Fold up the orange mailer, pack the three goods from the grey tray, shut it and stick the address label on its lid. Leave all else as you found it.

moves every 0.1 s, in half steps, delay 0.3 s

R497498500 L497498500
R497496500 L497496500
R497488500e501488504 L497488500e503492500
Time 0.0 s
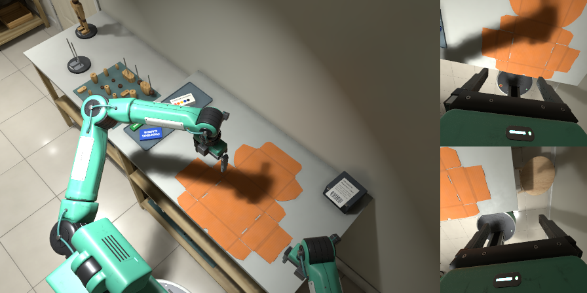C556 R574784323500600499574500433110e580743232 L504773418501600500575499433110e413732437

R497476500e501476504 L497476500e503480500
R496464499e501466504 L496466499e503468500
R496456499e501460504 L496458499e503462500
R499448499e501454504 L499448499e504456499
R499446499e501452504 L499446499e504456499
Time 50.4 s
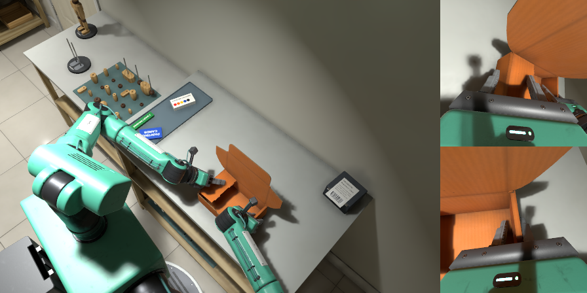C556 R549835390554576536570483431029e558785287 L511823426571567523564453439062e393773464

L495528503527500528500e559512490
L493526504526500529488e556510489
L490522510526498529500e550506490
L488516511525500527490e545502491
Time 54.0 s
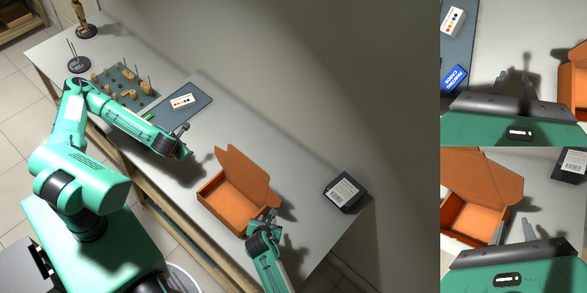C556 R556809378521568570597497474035e568760253 L478812458529585544565516426036e382749473

R529484495512472505500e519428501 L489498587487506510500
R520488507508478502500e522438520 L493498561491504508500
R513492511506482503500e520454528 L493498550494504506500
R512494509506484503500e515470526 L493498545494504506500
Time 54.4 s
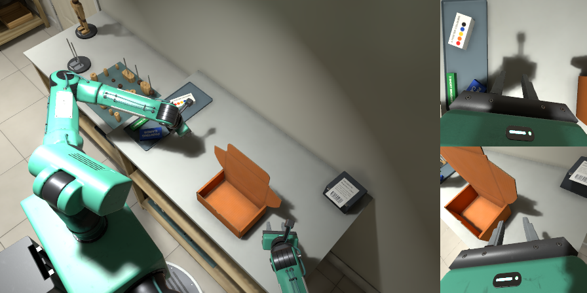C556 R562806372499562579600502500052e569746241 L475812481522592532559513421036e373740472

R515494510505482502500e506500515 L492498551492504507540
R514492517508478502500 L492498564491504508540
R514492524509474504500 L490498577490506510540
R518492529512470505500 L489498587488506511532
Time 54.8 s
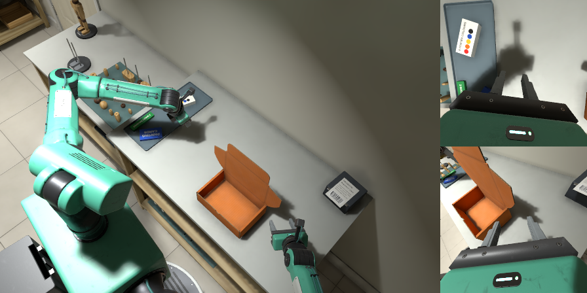C556 R566804375488557581599504512059e572735245 L474812492519595526556511418036e373739473

R523488533515466506500 L487498599486506512500
R524488535515464506500 L486498609485508513500
R527488535515462506500 L487498611485508513500e574504513
R527488535515462506500 L475506603486508515500e578504511
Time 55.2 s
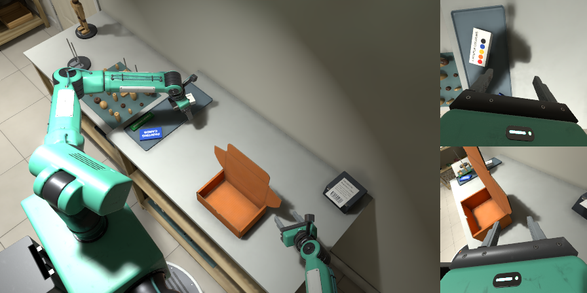C556 R571803380471552581595504531059e571745247 L472812509513598517552508415090e377739474

R527490535515464506500 L457518595486508515500e575510506
R527488535514464504500 L458520567490506510500
R526488534514464504500 L475510530
R518490524511474503500 L490500503501502502500
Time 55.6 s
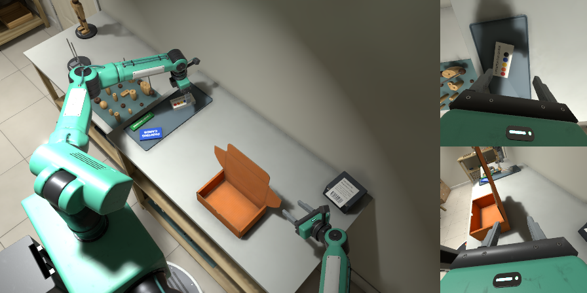C556 R577801388448542574583504556059e572756260 L469814531503600504547502412090e390739476

R508494509505488502500 L498496497
L500496496
hold
hold
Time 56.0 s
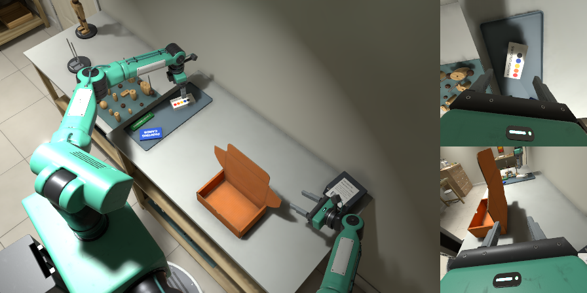C556 R582799395432534564569500573059e572760280 L464816538500600500544500410090e396741476

hold
hold
R498500497
hold
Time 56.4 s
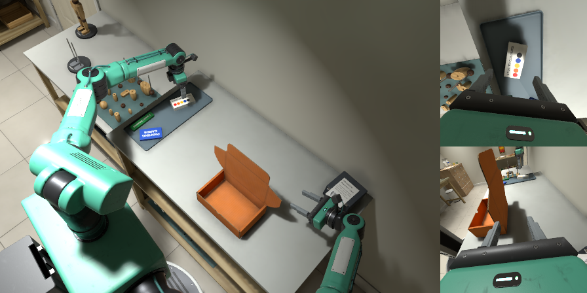C556 R582799394431534564568500573059e572760281 L464816538500600500544500410090e396741476

hold
L501504497500500500496
L506534499
L512568498500500500496
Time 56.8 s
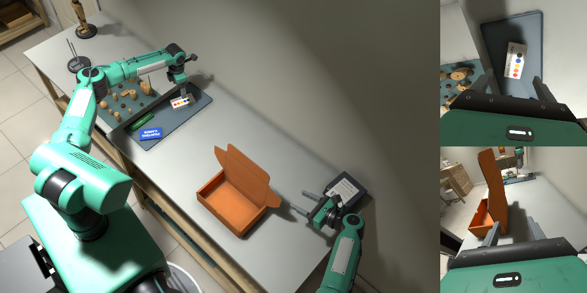C556 R581799394431535564568500573059e572760281 L464816538500600500544500410090e396741476

L512590498
L508586498502502499497
L503564496
L498536497
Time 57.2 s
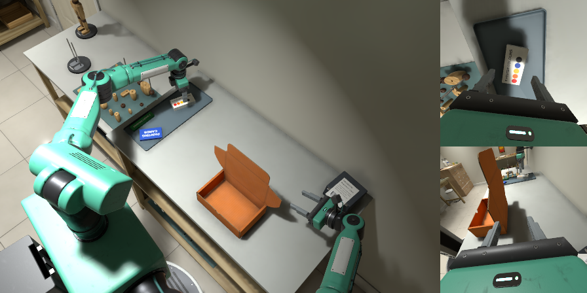C556 R582799394432535564568500573059e572760281 L466826538500600500544500410082e399744476

L499512498
L499502498
hold
L498498497501500502496
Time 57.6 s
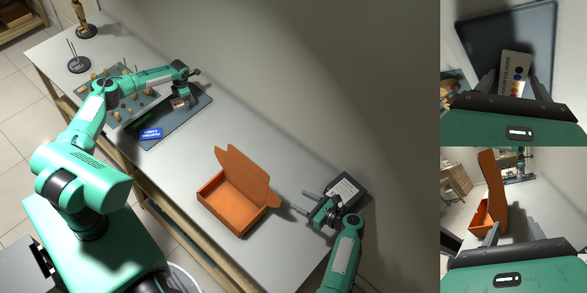C556 R581799394432535564568500573059e572760281 L467838538501600500544500410079e405752474

hold
L499496498500500500496
hold
L501496497500500500496
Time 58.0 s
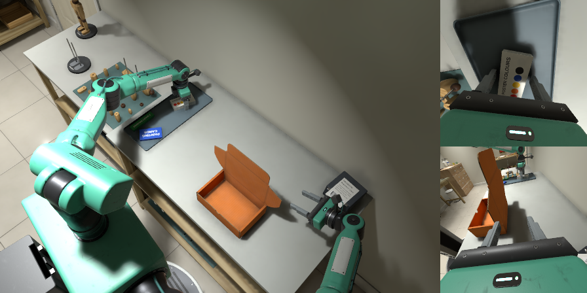C556 R582799394432535564568500573059e572760281 L467839538500600501544501410075e405752474

hold
L498498497500500500496
hold
L498496497500500500496
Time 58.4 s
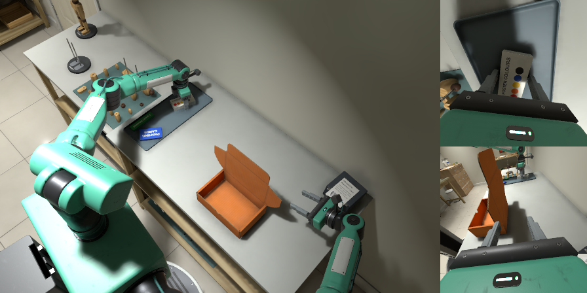C556 R582799394432535564568500573059e572760281 L467838538500600500544500410067e406752474

L499496498
L499496498500500500496
hold
L500498496500500500496
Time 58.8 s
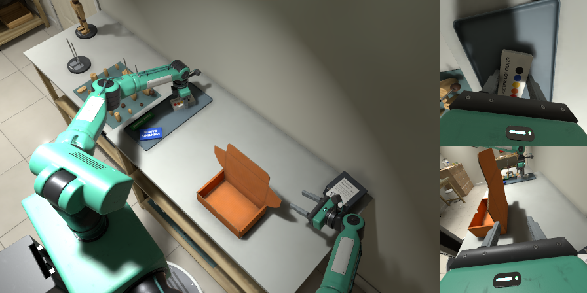C556 R581799394432535564568500573059e572760281 L467838538500600500544500410059e406752474

hold
L498498497500500500496
L499498498500500500505
hold
